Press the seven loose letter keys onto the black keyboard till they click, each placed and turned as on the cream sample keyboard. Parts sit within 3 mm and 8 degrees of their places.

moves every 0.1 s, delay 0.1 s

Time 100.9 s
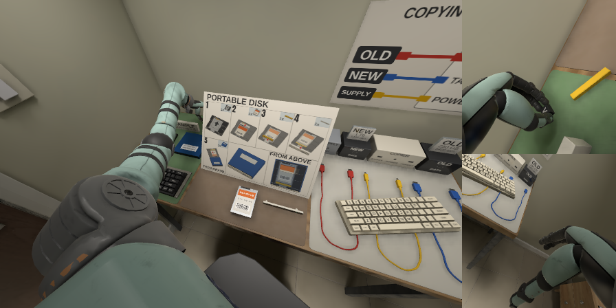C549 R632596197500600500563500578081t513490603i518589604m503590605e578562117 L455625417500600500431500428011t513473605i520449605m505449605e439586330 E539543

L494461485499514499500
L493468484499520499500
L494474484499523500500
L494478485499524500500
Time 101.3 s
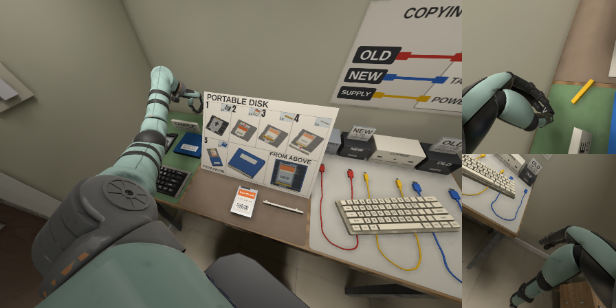C549 R632596197500600500563500578081t513490603i518589604m503590605e578562117 L453610411500600500416500446011t513473605i520449605m505449605e435584330 E539543

L494480486500523500500
L494481487500522500500
L495484488499518500500
L497488490499513499500
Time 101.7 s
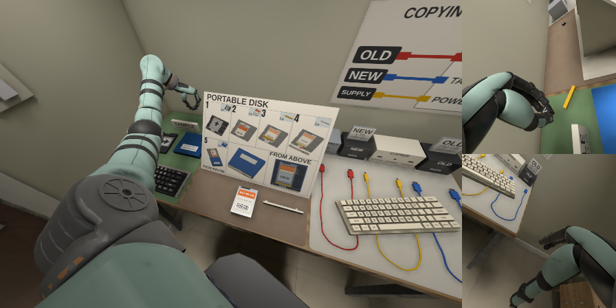C549 R632596197500600500563500578081t513490603i518589604m503590605e578562117 L450601405500600500402500479011t513473605i520449605m505449605e434575333 E539543

L498491494499509499500
L498494496500506500500
hold
hold
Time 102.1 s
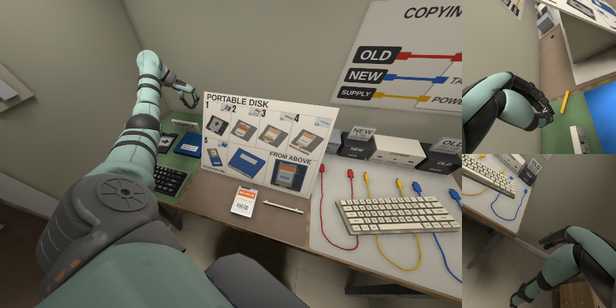C549 R632596197500600500563500578081t513490603i518589604m503590605e578562117 L449599403500600500401500489011t513473605i520449605m505449605e434572334 E539543

L500498499499500500500
hold
hold
L498499496
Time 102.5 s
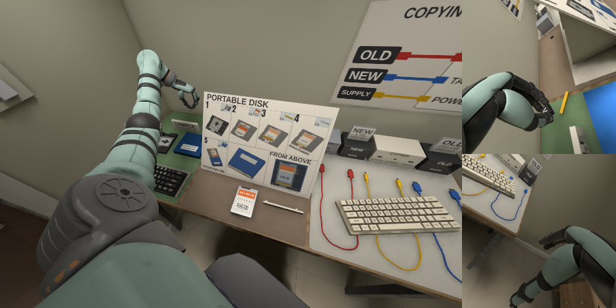C549 R632596197500600500563500578081t513490603i518589604m503590605e578562117 L449599403500600499401500489011t513473605i520449605m505449605e434572335 E539543

L495500493501499500500
L493501491500497500500
L491502488500495500500
L489503486500489500500
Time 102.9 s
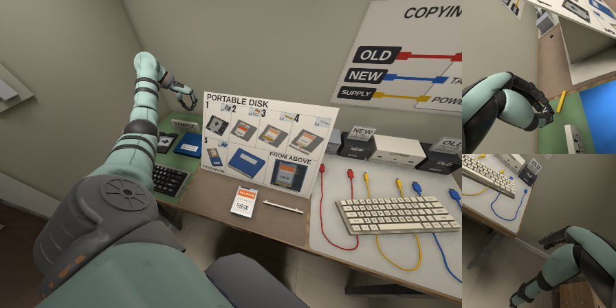C549 R632596197500600500563500578081t513490603i518589604m503590605e578562117 L447600401500600500401500485011t513473605i520449605m505449605e431575332 E539543

L488504485500483500500e483528480
L485504483500480500500e482529477
L483505479499477499500e479528472
L482506477499475499500e480528469
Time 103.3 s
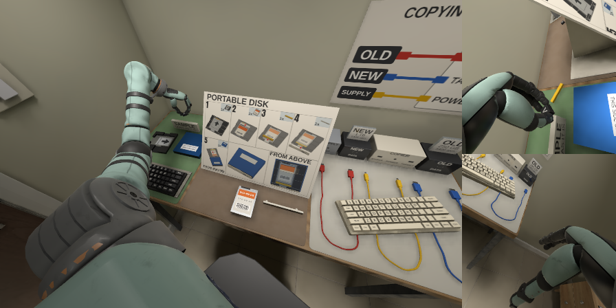C549 R632596197500600500563500578081t513490603i518589604m503590605e578562117 L440602392500600500411500455011t513473605i520449605m505449605e421591320 E539543

L480506476500473500500e482526467
L480506475500473500500e484524466
L480506475499473499500e487521467
L480507475499472499500e490519468
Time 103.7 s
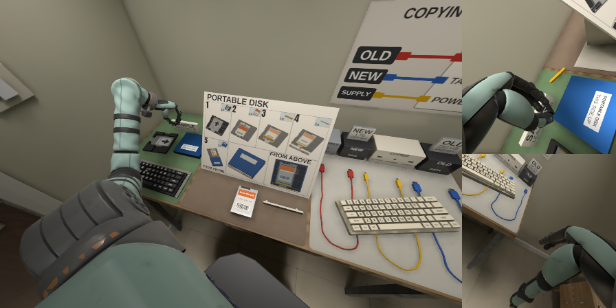C549 R632596197500600500563500578081t513490603i518589604m503590605e578562117 L432606382500600500438501422011t513473605i520449605m505449605e414602305 E539543

L480507475499472500500e492517469
L480506476499472501500e494515471
L480506476500472500500e496514472
L480506475500472500500e497512472
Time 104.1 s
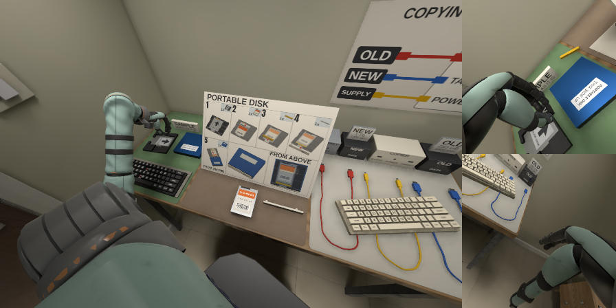C549 R632596197500600500563500578081t513490603i518589604m503590605e578562117 L423609371501600501477501403011t513473605i520449605m505449605e411609291 E539543

L480507475499473500500e499511474
L479507476499473500500e502510477
L480507476499472500500e504510479
L480507476499472501500e505509481
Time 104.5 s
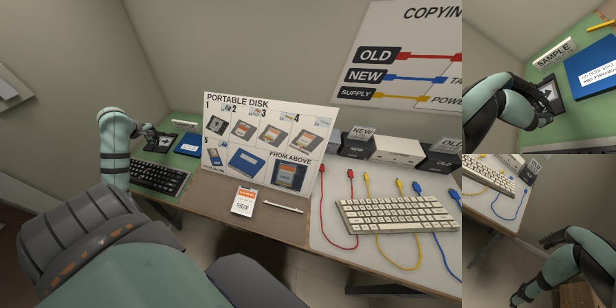C549 R632596197500600500563500578081t513490603i518589604m503590605e578562118 L415612361501600501515501401011t513473605i520449605m505449605e411613283 E539543

L480507476499472501500e508509483
L480507476499472500500e511510486
L480507476499472500500t502493499i499504499
L480509476499472500500
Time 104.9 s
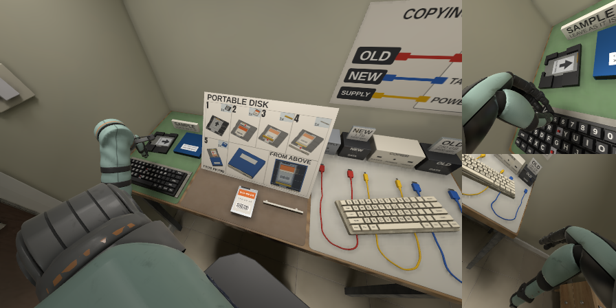C549 R632596197500600500563500578081t513490603i518589604m503590605e578562118 L405616349501600501560500420011t513473605i520449605m505449605e416619273 E539543

L481510477499472500500
L484513480499474501500
L487515485498477501500
L492515491498481500500
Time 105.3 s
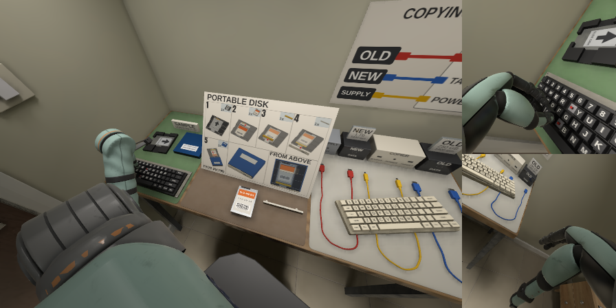C549 R632596197500600500563500578081t513490603i518589604m503590605e578562118 L397621340500600501587500450011t514473605i519449606m505450605e424623270 E539543

L496514495499485500500
L498511498499490500500t500493498m501502500
L499507500499494500500
hold
